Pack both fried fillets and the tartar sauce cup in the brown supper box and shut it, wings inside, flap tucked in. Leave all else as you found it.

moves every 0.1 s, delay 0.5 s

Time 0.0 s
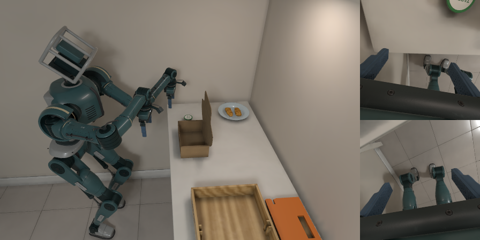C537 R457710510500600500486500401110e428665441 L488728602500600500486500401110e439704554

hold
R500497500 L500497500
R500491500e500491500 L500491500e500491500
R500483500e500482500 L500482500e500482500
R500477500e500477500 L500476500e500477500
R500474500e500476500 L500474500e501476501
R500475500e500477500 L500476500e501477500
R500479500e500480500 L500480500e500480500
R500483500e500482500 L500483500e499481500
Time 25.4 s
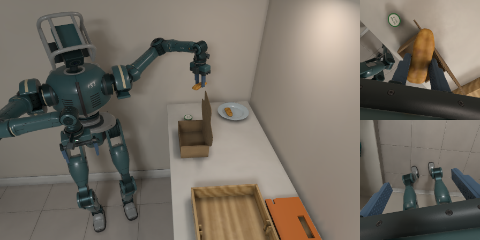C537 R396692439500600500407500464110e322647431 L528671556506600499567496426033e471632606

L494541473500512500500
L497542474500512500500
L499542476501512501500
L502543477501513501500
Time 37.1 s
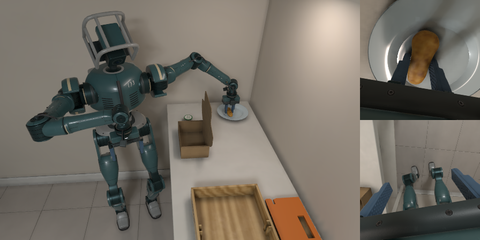C537 R444692442500600500407500464110e370647433 L588751605501600499599500511033e524657611

L499464499500505501500
L498456497501511502500
L497452495501515503500
L496451492501516504500e493483502
L494451488501517504500e492484502
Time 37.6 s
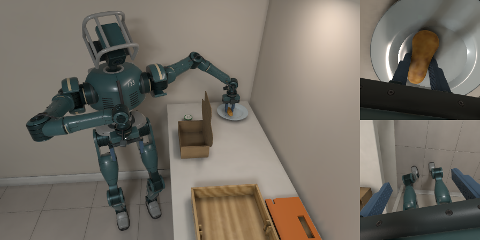C537 R444692442500600500407500464110e369647433 L588748605500600499599500511033e523657612

L492452486501518504500
L490454484500517504500
L489455481499517503500
L488457478499517503500
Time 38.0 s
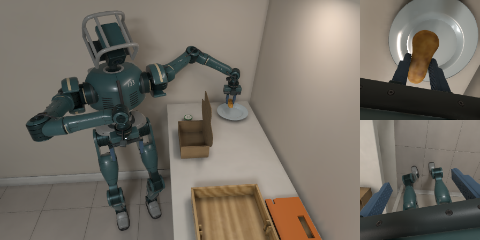C537 R444692442500600500407500464110e370647433 L587728603497600500600503494033e519648614

L486459475499517503500
L485465471499516503500e497493499
L485471470499515502500
L488480474499512502500
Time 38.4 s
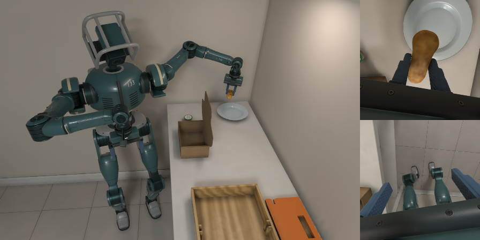C537 R444692442500600500407500464110e370647433 L582705596493600503593508465033e515639614

L491489481499508501500
L495496489499504501500
hold
hold
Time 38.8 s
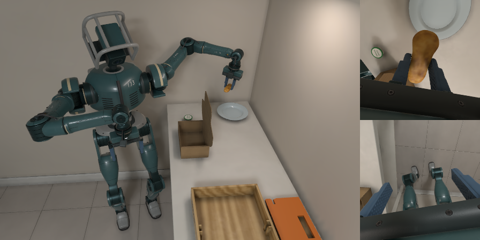C537 R444692442500600500407500464110e370647433 L576689584490599504582510443033e513635614

L500500500500500500500
L500500500 B500499500
B499497500
B497492500
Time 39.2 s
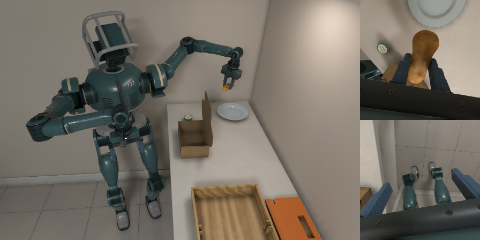C537 R444692442500600500407500464110e370647433 L573686579490599504577511437033e513634613

B495486500
B493480500
B492475500
B491471500
B490468500
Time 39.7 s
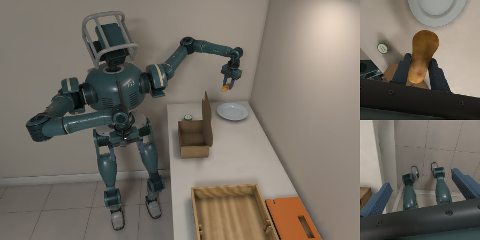C537 R443692442500600500407500464110e369647433 L573686579489599504577511437033e513634613

B489466500
B488465500
B488465500
B489466500
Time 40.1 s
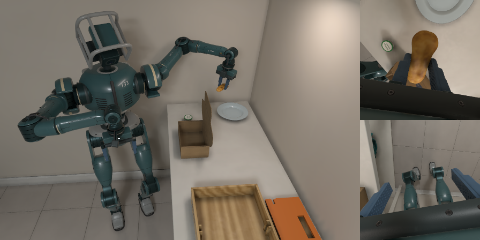C537 R433692442500600500407500464110e357647433 L563686578489599504577511437033e501634613

B490468501
B490470501
B491474500
B493479500
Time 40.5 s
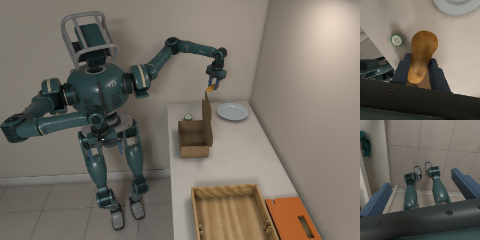C537 R419692441500600500407500464110e345647432 L549686577489599504577511437033e489634612

B495484500
B497490500
B498495500
hold
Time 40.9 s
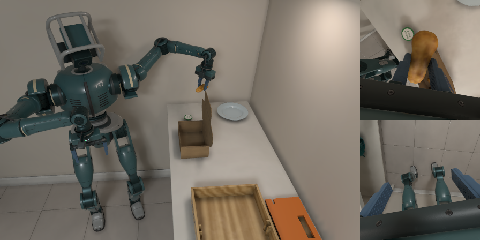C537 R404692440500600500407500464110e330647431 L533686577490599504577511437033e474634611

hold
hold
L500500500
hold
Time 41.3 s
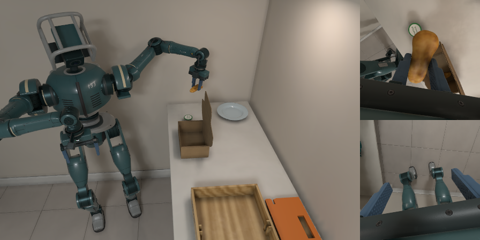C537 R396692439500600500407500464110e322647431 L525686576490599504577511437033e466634611

hold
L494499486499505500500
L488500471499511500500
L486508462499514500500
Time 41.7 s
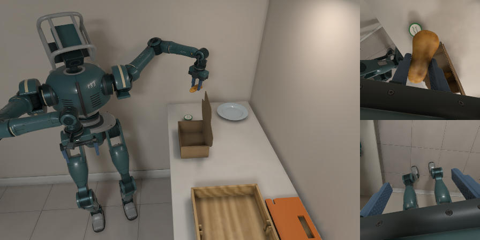C537 R396692440500600500407500464110e322647431 L525686576489599504577511437033e466634611

L486517458498516501500
L488526458497517500500
L491532461497518499500
L494535464497518499500
L497538465497517499500
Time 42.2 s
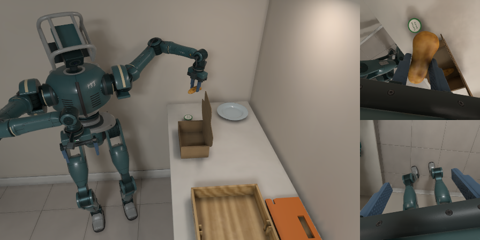C537 R396692440500600500407500464110e322647431 L523686570490599504572510431033e466634610

L500539467497517498500
L502540468497517498500
L504539470498517497500
L505536472498516497500
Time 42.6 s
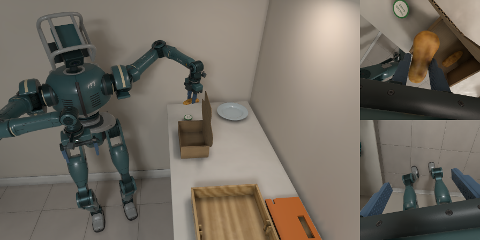C537 R396692440500600500407500464110e322647431 L517696553492600504552508415033e473637607

L505528477498512498500
L505519484498509498500
L503510493
L501503498
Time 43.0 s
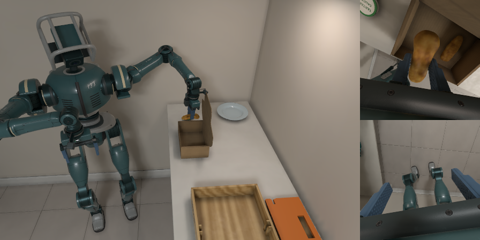C537 R396692440500600500407500464110e322647431 L517713537495600502528503404033e482642600

hold
hold
hold
hold
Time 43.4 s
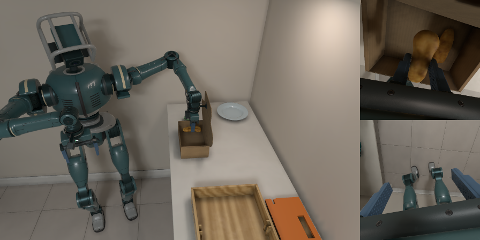C537 R396692440500600500407500464110e322647431 L519726527499600500509500400033e489648592

L500508499
L501517497
L501527496500499500500
L501534497
L501535499
L500533500
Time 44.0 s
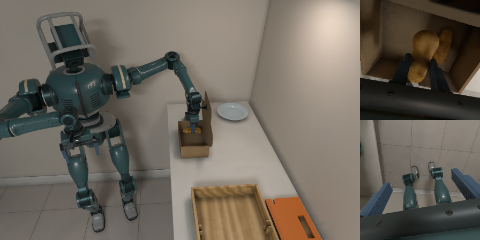C537 R396692440500600500407500464110e322647431 L519727527499600500508500400033e490648591

L499526500
L500518501
L501511501
L500507500500500500517
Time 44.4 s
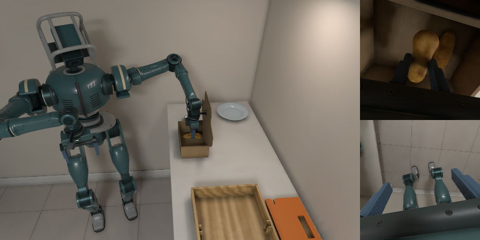C537 R396692440500600500407500464110e322647431 L520738525499600500509500400033e493651587

hold
hold
hold
hold
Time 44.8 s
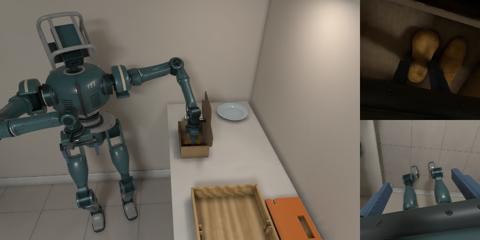C537 R396692440500600500407500464110e322647431 L520750525499600500509500400033e495654583

hold
L499491499
L499478499e495498510
L500465499e492494514
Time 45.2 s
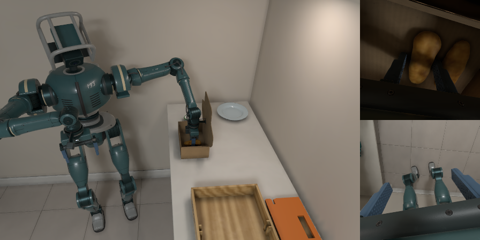C537 R396692440500600500407500464110e322647431 L520751525499600499509499400049e495654583

L500457500500500500534
L500453504501498500500
L500455509501495500500
L500469526500490499500
L499486543500485497500
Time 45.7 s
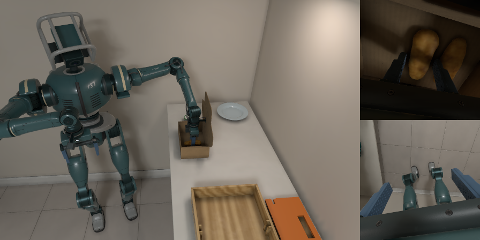C537 R396692439500600500407500464110e322647431 L520745525499600499509500400050e493653586

L497496552501482497500e470480528
L496500553501482497500e469482525
L496505552501482497500e470486522
L496509552502482497500e473488518
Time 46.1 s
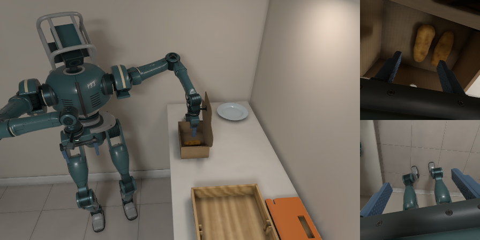C537 R396692439500600500407500464110e322647431 L520725528500600500514500401075e487646595

L495514551502482497500e477490513
L495518549503482497500e481494511
L495522546503482498500
L496524542502484498500
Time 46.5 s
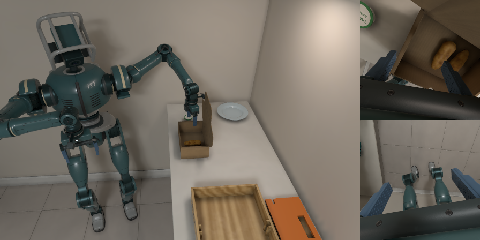C537 R396692440500600500407500464110e322647431 L519724548504600501537499407084e477640604

L496521533502487498500
L497516522502491498500
L499508510501495499500
L500502503
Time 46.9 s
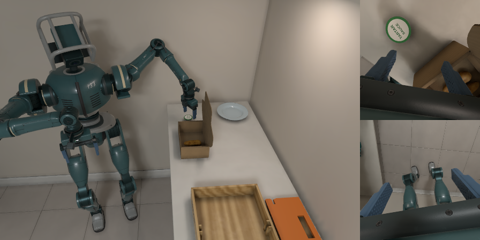C537 R396692440500600500407500464110e322647431 L517730570507600505561500420084e466636611

hold
L500500500
L500501500
L501506499
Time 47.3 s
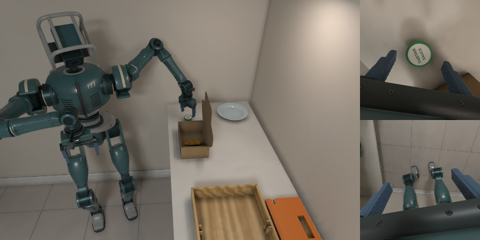C537 R396692440500600500407500464110e322647431 L516740585509599510576500435084e464636613

L501512498
L501516498e508509498
L501517499e508510498
L501515500e508508497
L500513500e507506497
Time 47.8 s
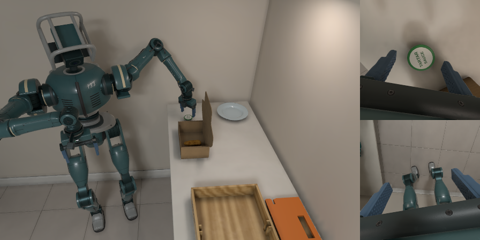C537 R396692440500600500407500464110e322647431 L516740586509599510576500435084e464636612

L500510500
L500506500
L500503500
hold
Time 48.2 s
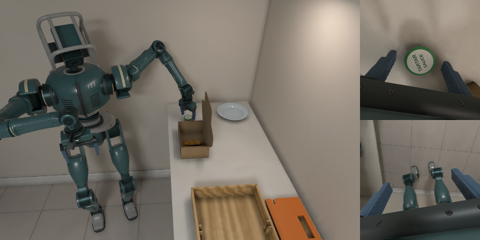C537 R396692440500600500407500464110e322647431 L516746585508599510576500435084e468639611

hold
L500500500500500500469
hold
hold
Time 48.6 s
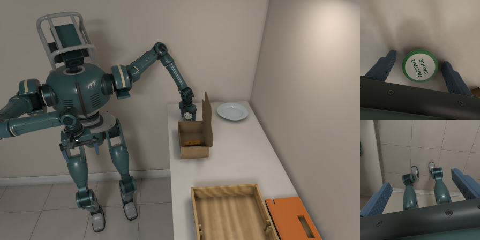C537 R396692440500600500407500464110e322647431 L516751585509599510576500435084e470641610

hold
hold
hold
hold
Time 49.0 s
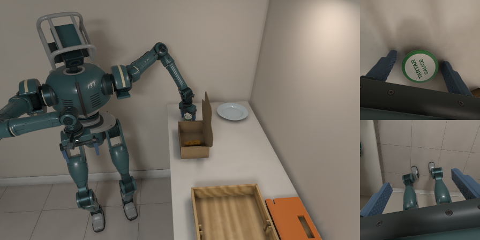C537 R396692440500600500407500464110e322647431 L517751585509599510576500435078e470641610

hold
L500488500
L500476498
L501468488500495500500
L502466476500490500500e495491500
L502468466501488500500e503497497
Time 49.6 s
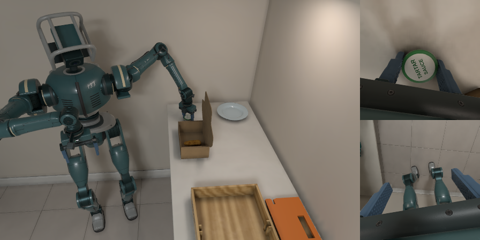C537 R396692440500600500407500464110e322647431 L517751585509599510576500435057e470641610

L502472460501487500500
L503478455500486500500
L503483453500486500500
L503489453500486500500
